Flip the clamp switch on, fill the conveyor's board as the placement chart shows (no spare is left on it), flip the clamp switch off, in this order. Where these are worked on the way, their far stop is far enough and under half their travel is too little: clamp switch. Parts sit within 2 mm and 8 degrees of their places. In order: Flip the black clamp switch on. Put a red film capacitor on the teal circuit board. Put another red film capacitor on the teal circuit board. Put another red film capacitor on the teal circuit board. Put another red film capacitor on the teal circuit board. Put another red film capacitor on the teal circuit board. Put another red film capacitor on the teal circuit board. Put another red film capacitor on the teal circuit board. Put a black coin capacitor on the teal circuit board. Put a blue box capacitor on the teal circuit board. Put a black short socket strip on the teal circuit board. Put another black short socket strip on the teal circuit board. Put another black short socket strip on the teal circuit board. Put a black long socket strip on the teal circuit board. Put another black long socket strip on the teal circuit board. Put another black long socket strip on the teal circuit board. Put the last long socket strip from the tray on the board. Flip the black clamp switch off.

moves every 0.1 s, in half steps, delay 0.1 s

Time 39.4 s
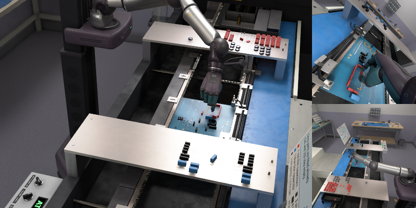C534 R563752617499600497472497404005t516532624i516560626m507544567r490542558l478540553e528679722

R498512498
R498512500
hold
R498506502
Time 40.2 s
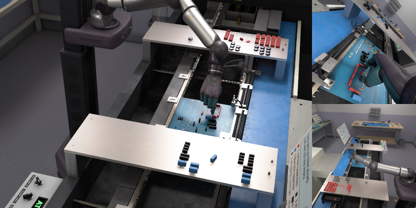C534 R563755617499600497473497404005t516532624i516560626m507544567r490542558l478540553e528680721

hold
R498500498
hold
R500500500
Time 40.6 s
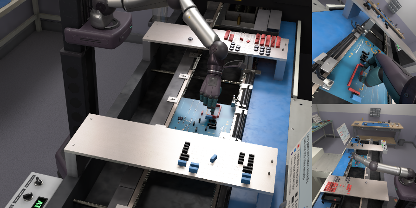C534 R563755617499600497473497404005t516532624i516560626m507544567r490542558l478540553e528680721

hold
R501498504
R499498504
hold
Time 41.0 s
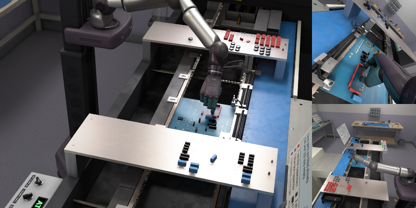C534 R563756617499600497473497404005t516531624i516560626m507544567r490542558l478540553e528680721

R496498503
R494498501
hold
R498500498
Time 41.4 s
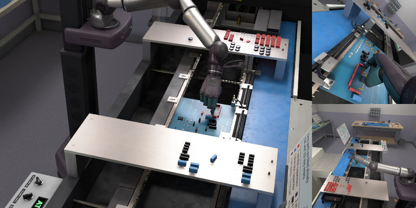C534 R563755617499600497473497404005t516531624i516560626m507544567r490542558l478540553e528680722

hold
R500502500
hold
hold
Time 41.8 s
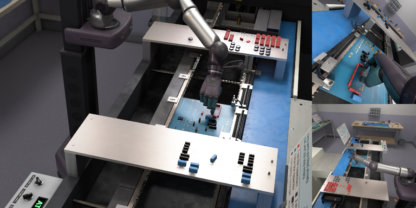C534 R563756617499600497473497404005t516531624i516560626m507544567r490542558l478540553e528680721

hold
Rt499505499i500496499
R498500500t500502500i500498500
Rt500499500i500501500
